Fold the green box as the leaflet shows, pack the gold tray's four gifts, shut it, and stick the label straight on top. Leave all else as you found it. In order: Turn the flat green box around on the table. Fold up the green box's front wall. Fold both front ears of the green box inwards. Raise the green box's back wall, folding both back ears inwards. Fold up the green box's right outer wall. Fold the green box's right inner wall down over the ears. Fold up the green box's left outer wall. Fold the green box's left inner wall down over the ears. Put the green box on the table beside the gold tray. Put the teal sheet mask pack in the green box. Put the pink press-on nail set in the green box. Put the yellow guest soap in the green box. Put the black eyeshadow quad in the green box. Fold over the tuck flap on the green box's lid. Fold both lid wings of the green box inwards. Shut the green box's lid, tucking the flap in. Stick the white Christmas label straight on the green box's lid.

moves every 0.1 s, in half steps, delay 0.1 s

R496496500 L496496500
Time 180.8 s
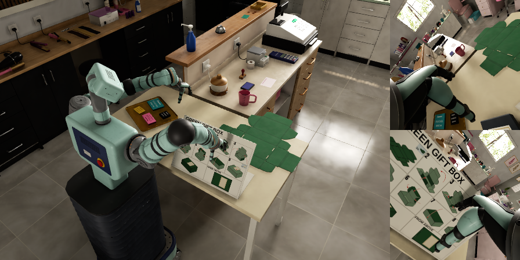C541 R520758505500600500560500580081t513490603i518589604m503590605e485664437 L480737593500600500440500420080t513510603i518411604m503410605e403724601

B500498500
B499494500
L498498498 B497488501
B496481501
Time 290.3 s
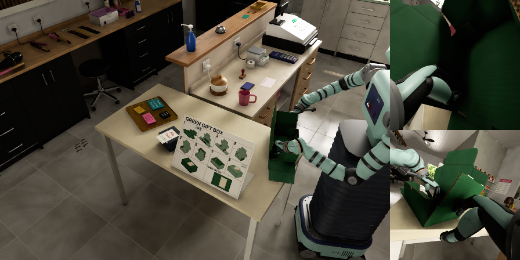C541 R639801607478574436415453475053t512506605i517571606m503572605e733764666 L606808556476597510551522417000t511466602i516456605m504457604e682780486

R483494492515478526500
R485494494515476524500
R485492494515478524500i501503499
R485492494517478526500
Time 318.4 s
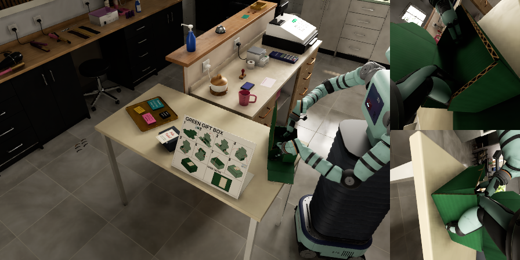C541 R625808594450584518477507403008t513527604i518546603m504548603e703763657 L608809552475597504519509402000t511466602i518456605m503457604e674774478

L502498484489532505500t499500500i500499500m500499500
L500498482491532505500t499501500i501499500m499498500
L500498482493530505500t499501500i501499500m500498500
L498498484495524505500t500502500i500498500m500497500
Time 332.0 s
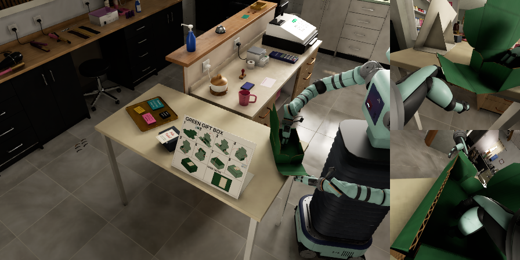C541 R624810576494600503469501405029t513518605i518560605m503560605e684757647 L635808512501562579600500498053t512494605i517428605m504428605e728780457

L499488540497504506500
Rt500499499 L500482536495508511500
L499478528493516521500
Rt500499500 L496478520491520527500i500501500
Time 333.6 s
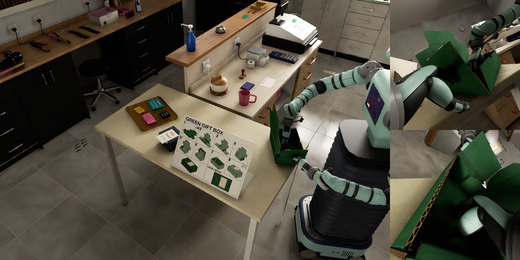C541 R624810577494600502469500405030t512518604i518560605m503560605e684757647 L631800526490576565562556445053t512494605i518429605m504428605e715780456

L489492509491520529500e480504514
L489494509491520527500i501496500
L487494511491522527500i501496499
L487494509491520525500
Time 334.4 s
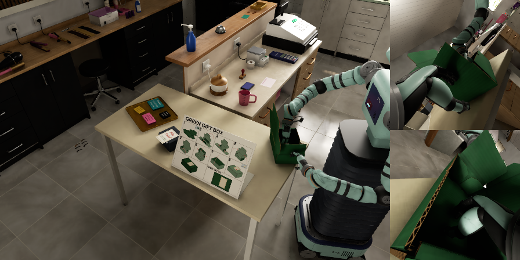C541 R624810576494600502469500405030t513518604i518560605m503560605e685757647 L626799528479577560524564427054t512494605i519427605m504428605e706780459

L500498502500500500500i499497501
Ri501510502
hold
hold
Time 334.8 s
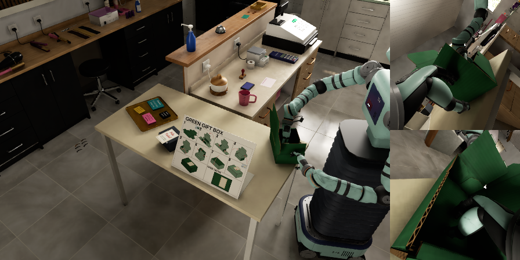C541 R624809577494600502469500405030t513518604i517560606m503560605e685757647 L627798528479577560524564427054t512494605i518427606m504428605e706780459

L491486505497508510500
L487472509494516519500
R500522504 L487466511491520523500i500499500
L487466511493518523500t500504500i500494499m500496500
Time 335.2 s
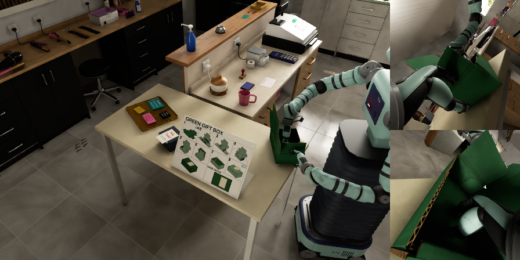C541 R624809577494600502469500405030t513518604i517560606m503560605e685757647 L625795529476577559512563423053t512494605i517428606m504428605e703780459

Ri501510501 L489472511508510515500i500491499m500495500
Ri501511500 L490478513522504505500i500490499
L492480515528502501500i500491499
L492482513526500499500t500502500i500492499m500499500
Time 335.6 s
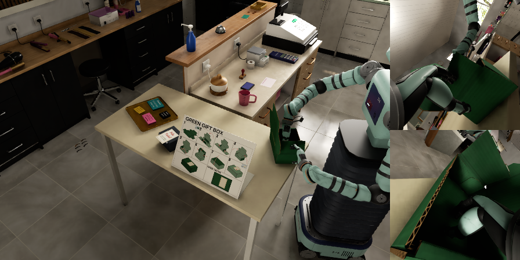C541 R624810577494600502469500405030t513518604i518561605m503560605e684757647 L623789532473569567500570429062t512497605i517423605m504423605e699779460

L494488517512498499500i501494499
L497496522498498500500
L499500524490500499500i501499500
L499500524488500499500t501499500i500503501m500502500
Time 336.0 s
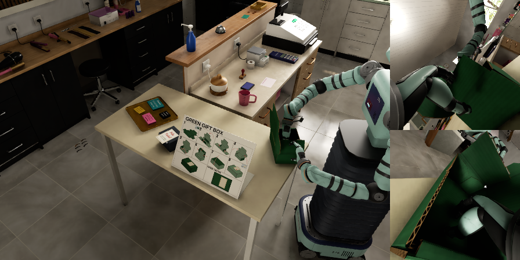C541 R624810577494600503469501405030t513518604i518561605m503560605e684757647 L623787536473565571501574433066t512499605i518418605m504423605e699781464

L497502522484500500500t501498500i500504501m500501500
L499504522482500500500t501494500i500507501m500502500
Ri501509502m500501499 L498506520480500500500t500488500i500510501m500504500
R502522502t500500501 L498508520480500500500t500491500
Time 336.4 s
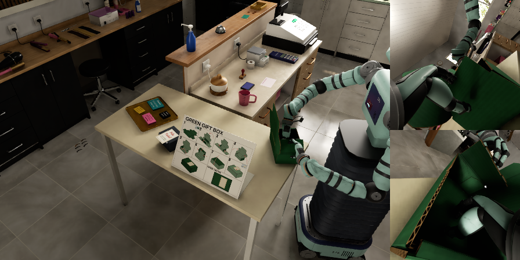C541 R624810577494600503469501405030t513518604i518561605m503560605e684757647 L623788540473573563501566425059t513495605i518422606m504424605e696780463

L498510516482500500500t500490500i500510500m500506500
L499512512484500500500t500505500i500501499m500501500
Rm500500501 L499516512486500500500t500506500
Rt501500500 L498518514484500500500t501503500i500501500m500501500
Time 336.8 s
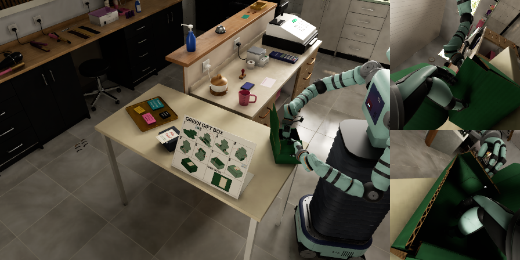C541 R624810577494600503469501405031t512518605i518560605m503561605e684757647 L623790543473580553501555417050t512491605i517429605m504429605e693778462

Rt501501499i501510502 L499514510480500500500t501496500
L499512506476500499500t501491499i500504500m500503499
L497512506474500499500m500502500
L497512508474500499500
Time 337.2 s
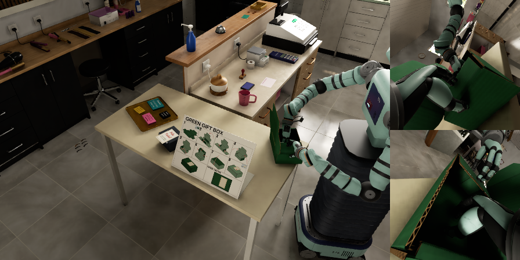C541 R624809577494600502469500405029t513519604i518560606m503561606e684757647 L623793544473588540501541409049t512491604i517429605m504431605e689777462

Rt500499500 L499512508472500501500e473492507
L499514506468500502500e475492511
Ri501511501 L499514506468500502500t502494500e473490511
L499512506467500504500t502491500i500506500m500503500e470490513
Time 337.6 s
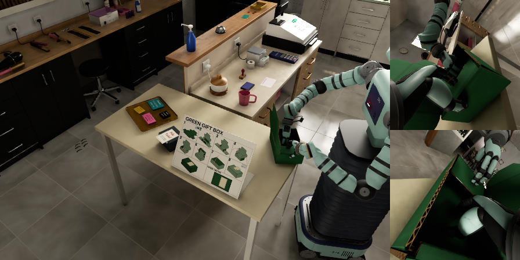C541 R624809577494600502469500405030t513518604i518560606m503561606e684757647 L623796544472594519501520402046t511489604i517431605m504431605e683774463

Ri501511501 L500510504469500504500t502490500i500506500m500504500
L498510502473500505500t502489499i500506499m500504499
L498512500473500507500t502489499i501507499m500503499
L500514500473500507500t502488498i500508499m500503499
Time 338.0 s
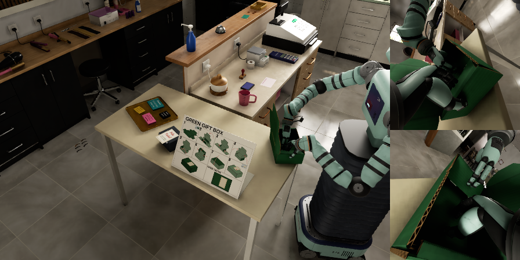C541 R624810577493600502469500405030t513518604i518561605m503561606e685757647 L623798544468595498501498400039t512486604i517434605m504435605e677772465

L500512498477500505500t501488499m500503500
L500510498481502506500t502487498i500508499m500503500
L500510498483502508500t502487498i500508499m500503500
L500512496487502509500i500508499m500503500
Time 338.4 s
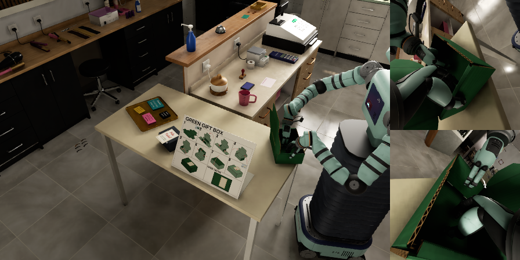C541 R624810577494600502469500405030t513518604i518561605m503561606e685757647 L623800543462591483501482402031t512482604i517438605m504439604e674771467

Ri502511501 L500510496497502510500t502488498i500508499m500503500
L502508496507502509500t502489498m500503500
L503508494511502509500t502488498i500506499m500503500
Ri501510502 L503508492511502509500i500506499
